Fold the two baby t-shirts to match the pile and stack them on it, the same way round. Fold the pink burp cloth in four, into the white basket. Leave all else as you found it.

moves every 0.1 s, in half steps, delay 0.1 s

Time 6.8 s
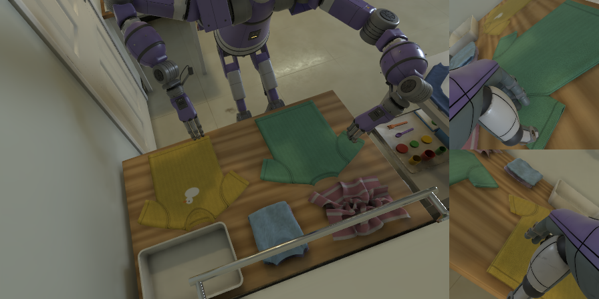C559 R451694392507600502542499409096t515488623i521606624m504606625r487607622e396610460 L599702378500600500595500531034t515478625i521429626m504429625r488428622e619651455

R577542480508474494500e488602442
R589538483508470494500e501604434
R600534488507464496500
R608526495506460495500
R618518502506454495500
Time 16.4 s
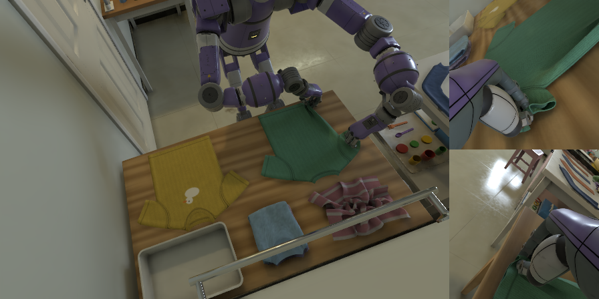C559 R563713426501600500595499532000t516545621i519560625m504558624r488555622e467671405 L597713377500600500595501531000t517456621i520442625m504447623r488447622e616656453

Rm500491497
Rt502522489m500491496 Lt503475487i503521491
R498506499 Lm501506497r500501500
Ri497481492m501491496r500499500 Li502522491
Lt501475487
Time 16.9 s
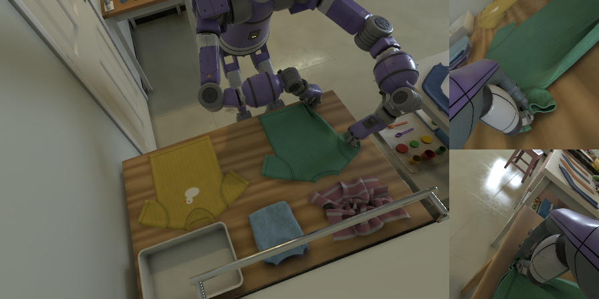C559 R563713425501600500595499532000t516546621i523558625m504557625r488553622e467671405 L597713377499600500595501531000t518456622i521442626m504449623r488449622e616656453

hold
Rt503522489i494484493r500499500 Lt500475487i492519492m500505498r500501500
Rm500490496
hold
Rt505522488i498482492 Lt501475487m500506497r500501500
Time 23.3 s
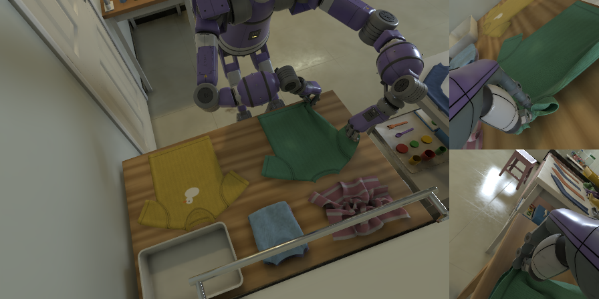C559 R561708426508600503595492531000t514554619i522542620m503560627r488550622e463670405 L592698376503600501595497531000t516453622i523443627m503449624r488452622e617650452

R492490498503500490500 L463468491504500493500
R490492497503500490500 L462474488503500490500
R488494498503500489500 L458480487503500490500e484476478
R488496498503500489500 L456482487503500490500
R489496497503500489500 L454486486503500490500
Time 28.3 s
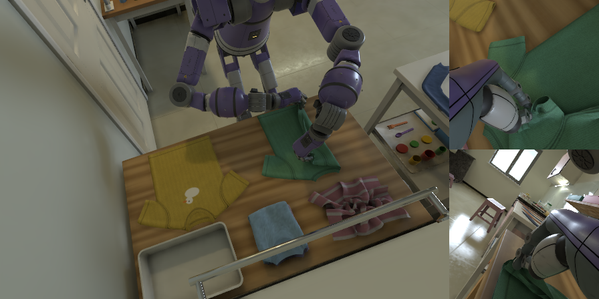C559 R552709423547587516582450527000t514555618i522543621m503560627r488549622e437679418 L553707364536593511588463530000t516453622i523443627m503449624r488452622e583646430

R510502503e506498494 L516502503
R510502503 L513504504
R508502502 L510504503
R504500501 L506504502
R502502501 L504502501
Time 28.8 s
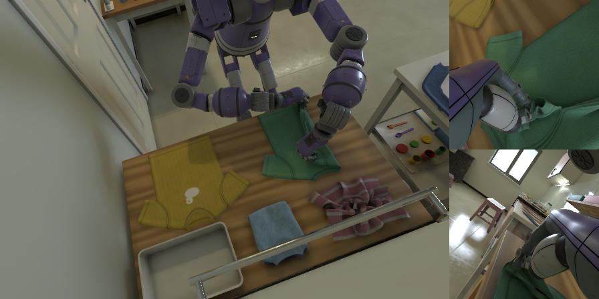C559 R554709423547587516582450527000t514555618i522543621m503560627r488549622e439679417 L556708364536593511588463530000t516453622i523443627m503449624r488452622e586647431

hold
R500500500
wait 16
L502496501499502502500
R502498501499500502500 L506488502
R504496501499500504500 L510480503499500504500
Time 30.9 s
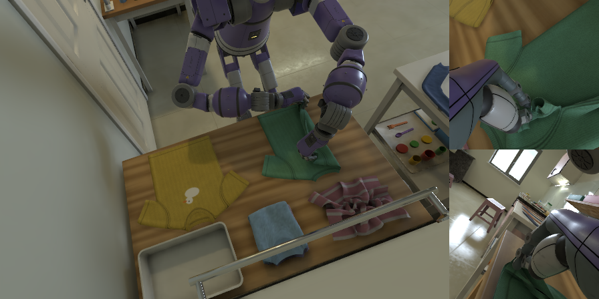C559 R554709423547587516582450527000t514555618i522543621m503560627r488549622e440679417 L556708364535593511588463529000t516453622i523442627m503449624r488452622e587647431

R504496501498500506500 L511476503499500504500
R504496501498500508500 L517472505500500506500
R506496502497500510500 L521470506500500508500
R508496502497500510500 L522472509498500508500
R508496502498500508500 L525474508498500508500
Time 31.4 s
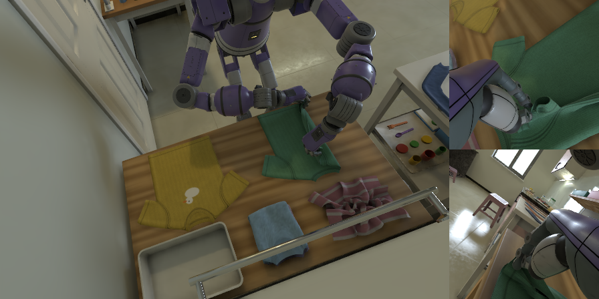C559 R555708424542589514585455528000t514555618i522543621m503560627r488549622e442677415 L560701366531595510590468529000t516453622i523442627m503449624r488452622e593645433

R508496502498500508500 L529472509497500510500
R508496502498500508500 L533474510497500510500
R510496503498500508500 L534480510497500510500e535492517
R510498503498500508500 L534484510499500510500
R510498503498500508500 L534490510498500508500
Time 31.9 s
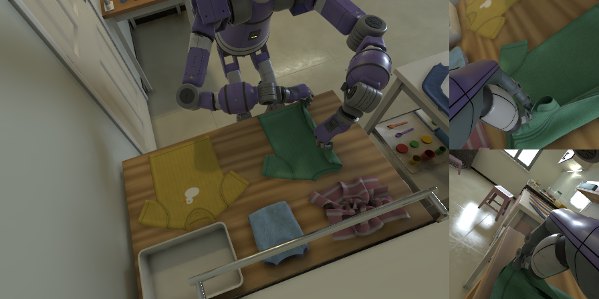C559 R557708424535593512588463529000t514555618i522543621m503560627r488549622e447675412 L568694368522597507592477530000t516453622i523442627m503449624r488452622e603643439

R510500503497500510500 L536496511498500508500
R511500503498500508500 L536500511498500508500
R511500503496500507500 L536502511498500508500
R511498503496500507500 L533502510498500506500
R509498505498500508500 L529502509499500504500
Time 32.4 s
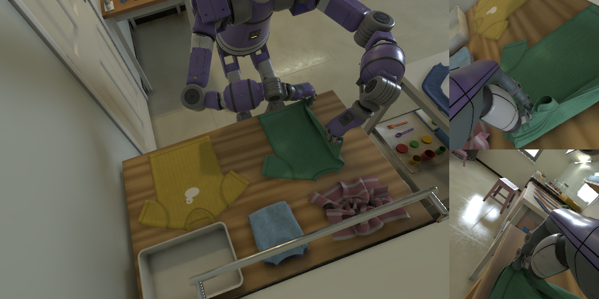C559 R560707425528595509591470530000t514555618i522543621m503560627r488549622e452674409 L577694371515599505594484531000t516453622i523442627m503449624r488452622e610645445

R506500502 L523502507
R504500501499500502500 L515502507501500502500
R502500501499500502500
R502500501 L504500501
hold
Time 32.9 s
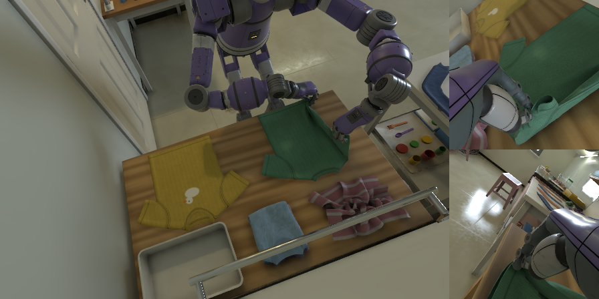C559 R561707426525596508592473530000t514555618i522543621m503560627r488549622e454674409 L581694373513599505594486531000t516453622i523442627m503449624r488452622e612646446

hold
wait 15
L498500499
R498500499501500498500 L494502498
R496500499501500496500 L487502496499500498500
R494502498502500492500 L479502494499500496500
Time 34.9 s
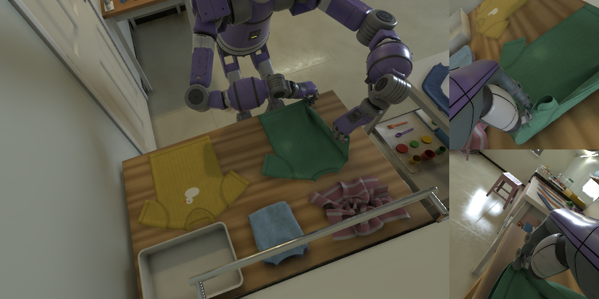C559 R561707426525596508591473530000t514555618i522543621m503560627r488549622e454674409 L581694372513599505594486531000t516453622i523442627m503449624r488452622e612646446

R492502498503500490500 L471504491502500494500
R490504497503500489500 L466508490502500492500
R490504497504500487500 L464510489502498492500e475492478
R490504497504500487500 L462510488503500490500
R490504497506500487500 L462512486501500490500
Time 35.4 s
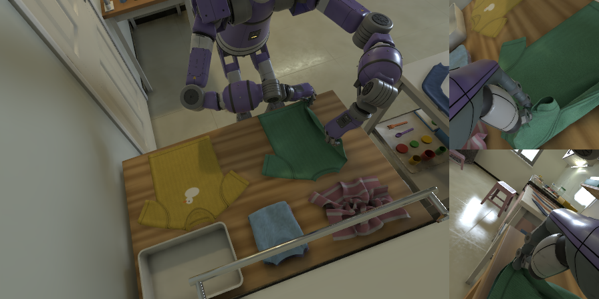C559 R559708425534593511589464530000t514555618i522543621m503560627r488549622e449676411 L574696370519598506593480531000t516453622i523442627m503449624r488452622e607645442

R490504497506500487500 L462518488502500488500
R490504497504500487500 L464522489503500489500
R490504497503500489500 L466522490503500490500
R490504497503500489500e482504511 L467524492503500490500
R490506497503500489500 L471528493503500490500
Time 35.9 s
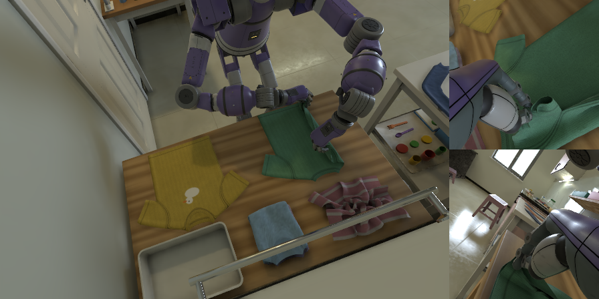C559 R557709424545588515584453528000t514555618i522543621m503560627r488549622e443678415 L564700367528596509591471530000t516453622i523442627m503449624r488452622e598645436

R490506497503500489500t504515491 L471530491502500492500
R492504498503500490500 L477528493502500494500
R494504498502500492500 L481524494502500494500
R496504499502500494500 L487520496499500496500
R496504499501500496500 L490514497499500498500
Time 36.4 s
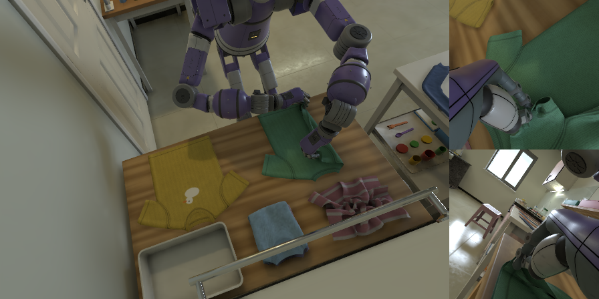C559 R555710424553583518579444526000t514555618i522543621m503560627r488549622e439681419 L558707365534593512588464529000t516453622i523442627m503449624r488452622e588647432

R498502499 L496508499
L498504499
hold
hold
hold
R496500499
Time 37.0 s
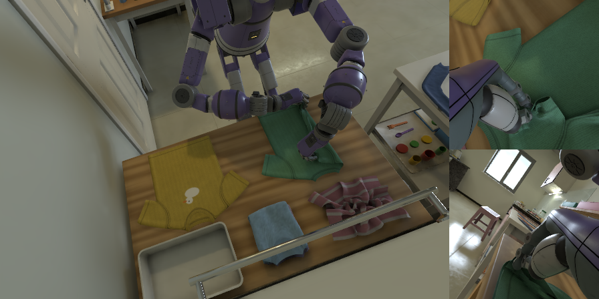C559 R555710424554582518578443526000t514555618i522543621m503560627r488549622e439682420 L557709365536593511588463530000t516453622i523442627m503449624r488452622e587648432

R494500498501500498500t504511494i498497499m502486494r500501500 L498500501502500501500t502479490i496520491m502506497r500499500
R492500498t502496501i498505502m501493496r500506500 L496500501t500495497i497510495m501499499r499493500
R490502497t501485505i499511504m501496498r500507500 L494500498t499506502i499504498m501496501r500493500
R489500497t501477506i500514503m501502498r500513500 L494498498t498515502i503498498m500490501r500491500
R489500497t503478507i500512504m502497498r500504500 L492498498t497513503i502501499m500493502
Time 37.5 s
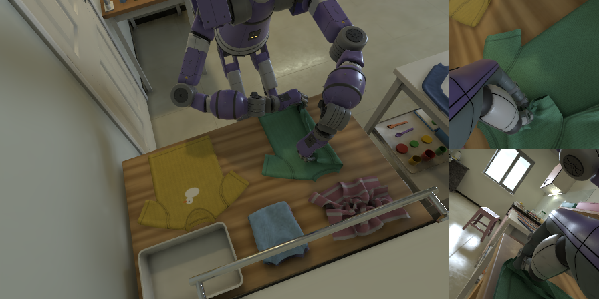C559 R553710423555582518577442526000t512553619i521545622m503561627r488555622e437682421 L556709365535593512588463529000t517457623i520441626m504446624r487446622e586648431

R487500496t505471506i500515503m501501497r500507500 L489498497t498515501i501494499m500490500r500491500
R483500495t505485503i500509502m500499499r500501500 L485498495t499504500i500498500m500497500r500495500
R479498494t500494500i500508501m500504500r500505500 L479496494t500505500i500494500m500495500r500492500
R475498492t499499500i500505501r500502500 L477496493t501501500i500497500m500498500r500496500
R470496489499500504500t499498500i500505500m500504500r500504500 L475492492t501503500i500495500m500496500r500495500
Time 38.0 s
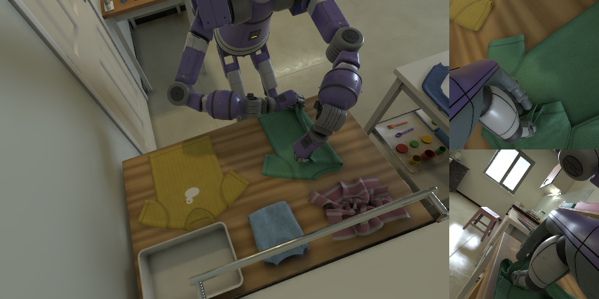C559 R549710422555582518577442526019t516529625i521562625m504562625r487563622e434681422 L552709364535593512588463529021t515471624i521436625m504436625r488435622e583648430

R466492488498500508500 L475486494499500504500r500498500
R461482484496500513500t500497500i500503500m500503500r500503500e472460487 L475476499498500508500t500503500m500497500r500498500
R454472478495500517500t500498500i500503500m500503500r500502500e470448482 L480468504497500510500i500498500m500498500r500498500e516484501
R446464471494500519500i500503500m500503500r500503500 L490460514497500510500t500502500
R437458466493500523500t500499500 L499454523497500511500t500502500i500498500m500498500r500498500
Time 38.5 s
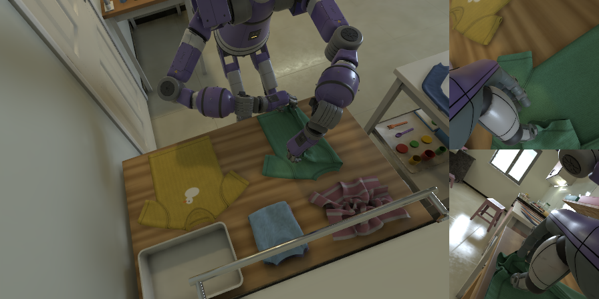C559 R538705417546588515583452528026t515526624i521567625m504567625r487567622e427673421 L546703363530595510590468530028t515475624i521432625m504431625r488431622e581646429

R431458460492500525500t500498500i500502500m500502500r500503500 L509454534495500515500r500498500
R425456452492500527500i500502500m500502500 L517454541494500519500t500502500i500498500m500498500r500498500
R424462448494500527500t500497500i500503500m500503500r500503500 L521458548494500519500t500502500
R427468444494498527500 L520466550497500518500
R438478450493498523500 L516478543497500516500
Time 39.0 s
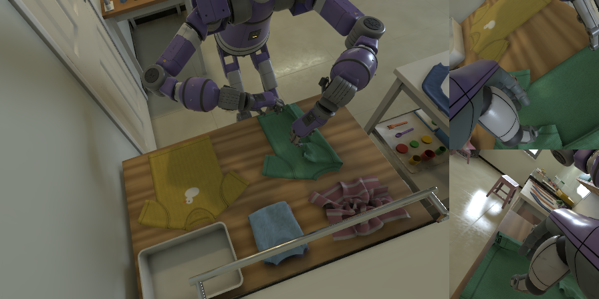C559 R516694403523597508592476531033t515523624i521571625m504571625r487572622e417657420 L549690375515599504594484531033t515477624i521429625m504429625r488429622e603645439

R454486459494500519500e496472493 L509488532498500514500
R476492476497500511500 L502494520499500510500e524502518
R490496491498500506500
hold
R500502500
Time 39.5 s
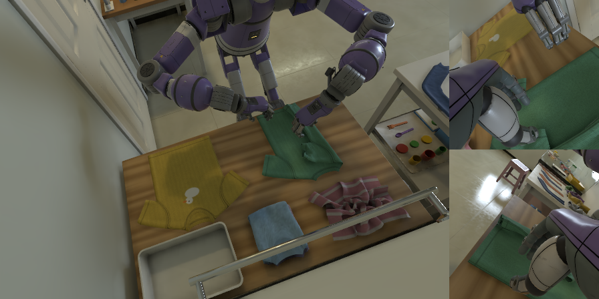C559 R509692397513599505594486531034t515523624i521571625m504571625r487572622e417653419 L550689379508600503595492531034t515478624i521429625m504429625r488428622e609645444

hold
hold
R502500501
hold
R502500501
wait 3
R495500490i500499500r500499500 L499500510
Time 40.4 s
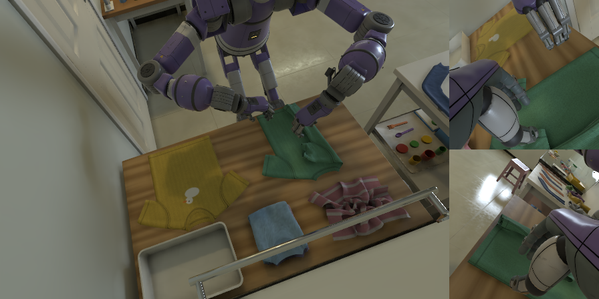C559 R510693397513599505594486531034t515523624i521571625m504571625r487572622e417653419 L550689379508600503595491531034t515478624i521429625m504429625r488428622e609646444

R486500477499500502500t500501500i500500501 L496502522499500502500t500499500i500501500m500501500r500501500
R480500463498500506500i500499500m500499500 L490504534498500506500t500496500
R475502451498500506500t500502500i500498500m500498500r500498500 L484504545498500508500t500498500m500502500r500502500
R476502442498500506500t500505499i500496499m500499500 L482506553498500508500t500496500i500501500
R475502436498500508500t500502500i500498500m500499500r500498500 L478510558498500508500t501491498i500505499m500503499
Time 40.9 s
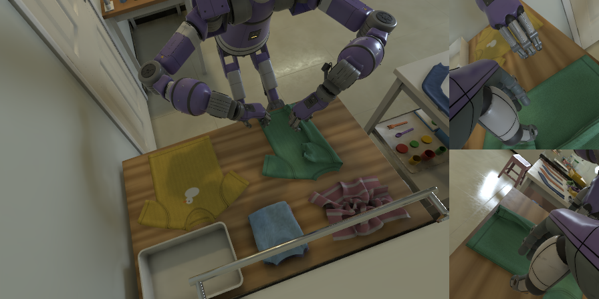C559 R505693388510599504594489531031t515524624i521570626m504570625r487570622e418653418 L547689387504600501595496531030t515475624i521430625m504430625r488430622e613647448

R486502437498500508500t500503500i500498500 L476512558498500506500t500499500i500499500m501500500r500501500
R498504439496500507500t501507499i500496499m500498500r500499500 L472514556499500504500t500496499i500502500m500502500r500501500e518508522
R512506441496500507500t500501500i500499500m499500500 L466514550t499504501i500499501m500501501r500501500e509504511
R517510443498500506500t500505499i500496499m500498500r500498500 L459516546t500499500i500501500m499500500r500502500e499508502
R522514442498500506500t499497501i500501501 L448520541t501492498i500504499m500502499e490512493
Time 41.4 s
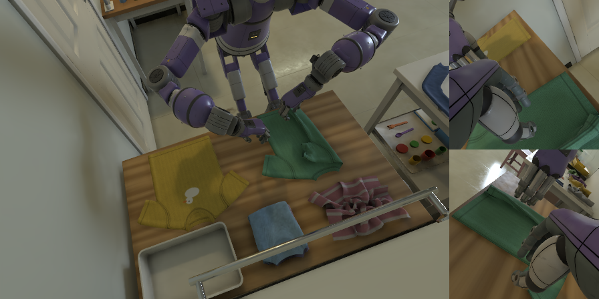C559 R504694370504600502595496532023t515530624i521566625m504569625r487568622e429654410 L538693403501600500595499532024t515472624i521432625m504433625r488432622e618651454

R524518442496500505500m500498500 L436520537t500501500i500501500m500501500
R525522445496502505500 L432524532t500498500i500502500m500502500
R523526453t500499500 L436528526t499506502i500499501m500500501
R522530461 L441534522
R520536468498500501500 L449538516499500502500
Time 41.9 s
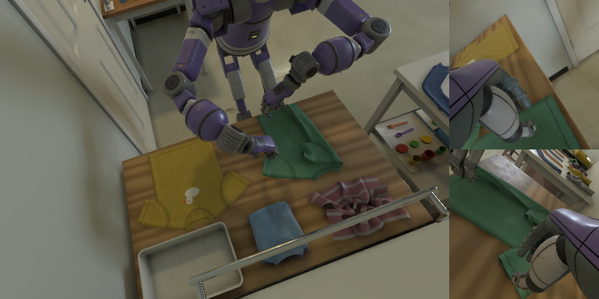C559 R511701357501600501595499531024t515528624i521567626m504567625r487567622e444655403 L521700411501600500595499532023t515471624i521434625m504434626r488433622e610656448

R515542477 L461542511
R513544485 L472544508
R509538492 L479538506
R507528496500500500500 L487528502
R504514499e505498497 L494514500
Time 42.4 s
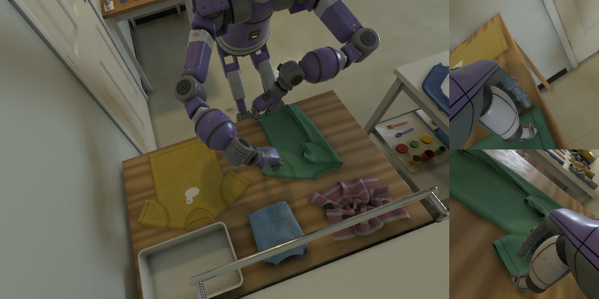C559 R514710353500600500595500531024t515528624i521567626m504567625r487567622e451659402 L513710412500600500595500532024t515473625i521433625m504433626r488433622e605663447

hold
L500500500
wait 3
R500502500
R500504500 L500502500
R500504500 L500504500
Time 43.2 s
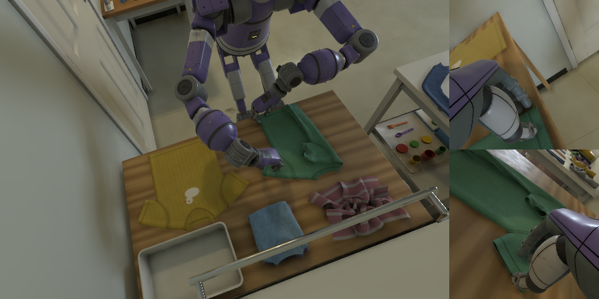C559 R514711353500600500595500531024t515528624i521567626m504567625r487567622e451658402 L513711412500600500595500532024t515473625i521433625m504433626r488433622e605664447

R500504500 L500506500
R500504500 L500506500
R500506500 L500506500
R500506500 L500504500
R500506500 L500504500
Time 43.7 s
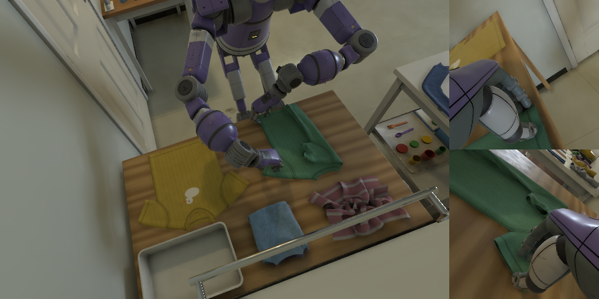C559 R514712353500600500595500531024t515528624i521567626m504567625r487567622e451659402 L513712412500600500595500532024t515473625i521433625m504433626r488433622e605664447

L500504500
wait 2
Ri500500499
R498504499 L500504500
R498506499
hold
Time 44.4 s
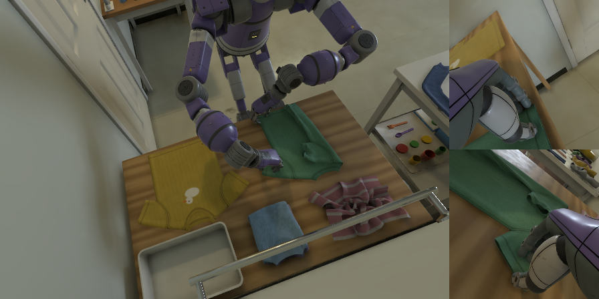C559 R514713353501600500595499532024t515528624i521567625m504567625r487567622e451659402 L513713412500600500595500532024t515473625i521433625m504433626r488433622e605664447

R501504498t500501500i500502501r500497500 L502506501t501498500i500502500m500502500r500502500
R502506499t501506499i500499500m500499500r500496500
R502506501t501512497i500496499m500498499 L504506501t501497500i500501500r500505500
R502506501t501514496i500494498m500497499r500498500 L504506501t501492498i500504499m500502499r500506500
R502506501m500497500r500498500 L504504501t501487496i499507498m500504498
R502504501 L504504501t502485496i499508498r500503500
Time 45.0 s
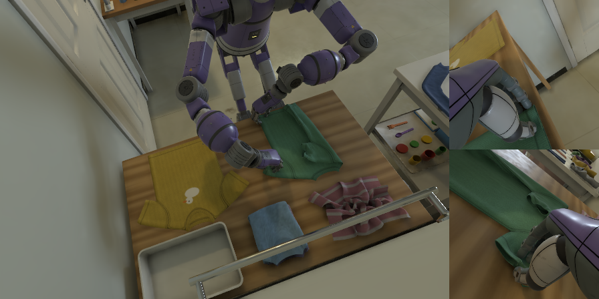C559 R515713353501600500595499532009t516540621i521562623m504564624r487563622e452659402 L514713413500600500595500532017t515468624i521437625m504436625r488439622e605665448

R502504501i500498500 L504504501t501490497m500503499
R502506501t500502500i500498500m500499500r500499500 Lr500501500
R504506501i500498500r500499500 L504504501t500496499i500502499m500502500r500502500
Rt500502500i500498500m500499500r500498500
R504506501i500498500 L504506501i500503499m500502500
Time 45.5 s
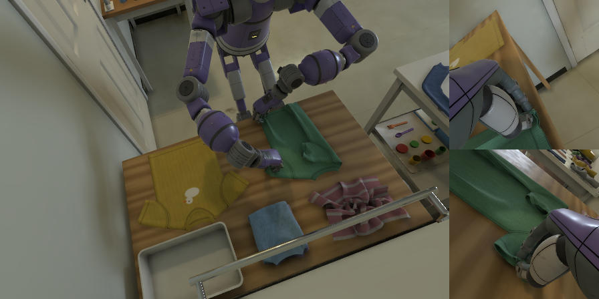C559 R515714354501600500595499531002t516543621i521559623m504561623r488561622e452659402 L514714413500600500595500532002t516458621i520442624m504439624r488441622e606665448

Rt500503499r500498500 L504506501t500496499r500501500
R504506501i500498500m500499501 L506506502m500502500
R504506501 L506506502i500504499r500501500
R504506501r500499500
Rt501504499i500498500r500499500 L504506499t501496499i500505499r500501500
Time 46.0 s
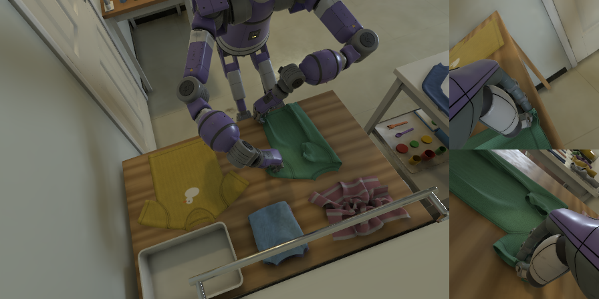C559 R516714354501600500595499531000t516543621i521557623m504558623r488558622e452660402 L515714413500600499595500532001t516457621i520441624m504441624r488443622e607665449

Rm500500501 Lm500502500
Rr500499500 Lr500501500
R502506501t500505499i500498500 Lt501495499i500506499r500501500
Rt500506498r500499500 Lt501495498m500502499
Ri499497499m500499500r500499500 Lt501494498r500502500
Rr500499500 Li500506498m500503500
Rr500499500
Rt501506498
Lt501493498i500506498r500501500
R502504501 L502506501
R502498501 L504504501500500500500i499507498
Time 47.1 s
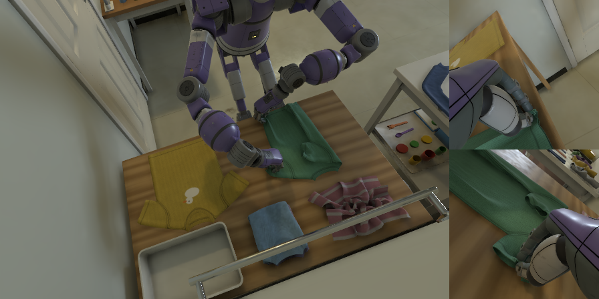C559 R516713354501600500595499531000t515543622i520557624m504557624r488556622e452660402 L515713413500600499595501532000t516457622i521442625m504443625r488446622e607665449

R504488501i500496499 L504498501499500502500m501503499
R506476502t501506498 L504492501501500504500t501493497r500501500
R510466501 L504488501500500506500t501492497
R512462502499500502500m500499500 L504486501498500506500i500507498
R517462505499500504500t501506498r500499500 L506486502498500508500
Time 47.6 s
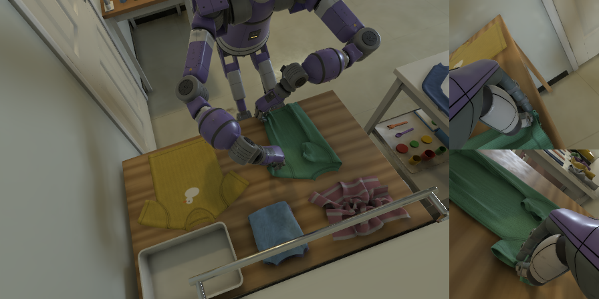C559 R518708354500600500595500531000t515543622i521558624m504557624r488556622e452658402 L516712413496600499595504532000t516457622i520443625m504444625r488447622e608665450

R522462509498500506500i500495499 L508486502498500508500
R528466511498500506500 L510488503498500508500i500507498r500501500
R533468510498500508500t501507498 L510490503497500510500
R534470510498500508500m500499500r500499500 L511492503497500510500m500503499
R534474510498500508500i500494498 L511492503497500510500i499507497
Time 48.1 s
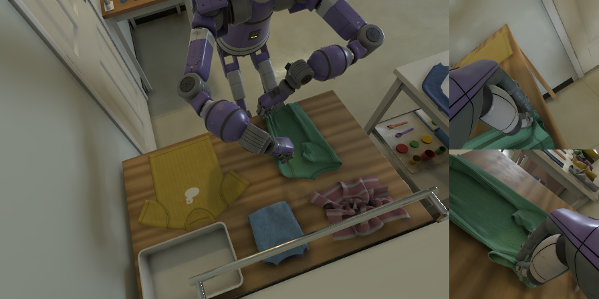C559 R524699356494600498595506531000t515544622i521558625m504556624r488555622e455654400 L518708414489599497594512531000t516457623i521443625m505444625r488448622e612664454

R538478514498500508500t501507497m500498499r500499500 L511492503497500510500
R540480514497500510500 L513494504497500511500t501491497
R542480515497500510500e532478491 L515496505497500511500t501491497
R542486515497500510500 L515496505497500510500
R542490513498500508500 L515498505497500510500
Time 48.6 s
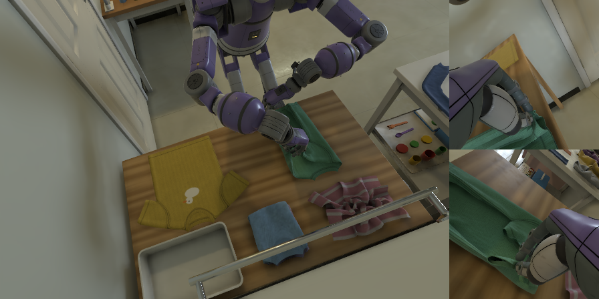C559 R535693360485599495594515531000t515544622i521558625m504556624r488554622e464648397 L521706415479597493592522531000t516457623i521443625m504445625r488448622e618665461

R542498513497500510500 L515500505497500511500
R542502513497500510500 L515500507497500511500
R542508515497500510500 L515502507497500510500
R542510513497500510500 L515504505497500510500
R544512513497500510500 L515506505497500511500
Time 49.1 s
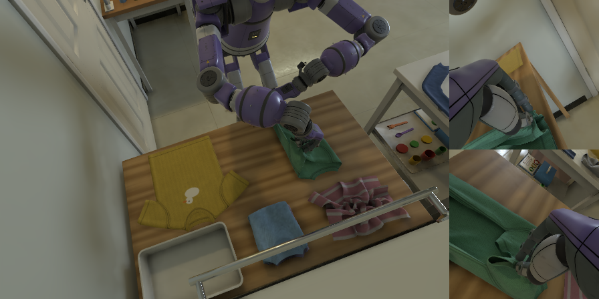C559 R545693364478597493592523531000t515544622i521557625m504556624r488554622e473647397 L525706416470595490590531530000t516457623i521443625m504445625r488448622e622666467

R542514513496500507500 L515506505497500511500
R540518514496500507500 L515504505496500513500
R538522514498500508500 L513506504496500513500
R538524514498500508500 L513508504496500513500
R534526512498500508500 L513508504496500513500
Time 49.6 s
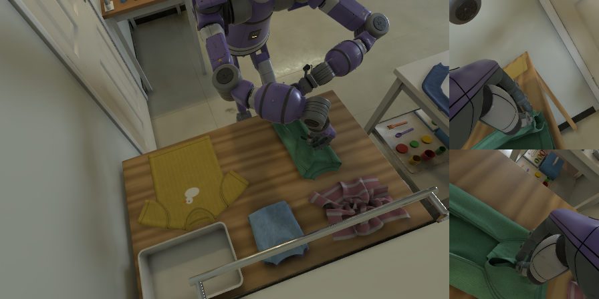C559 R556698367470595491590531530000t515544622i521557625m504556624r488554622e485647398 L528708417460591487586542529000t516457623i521443625m504445625r488448622e625668475

R530530511498500508500 L513510504496500513500
R526530510496498505500 L511510505496500513500e502516528
R521530506497498503500 L510510503496500513500e499516525
R515526505499500504500 L508510502497500511500e497518522
R511520503 L506508502497500510500
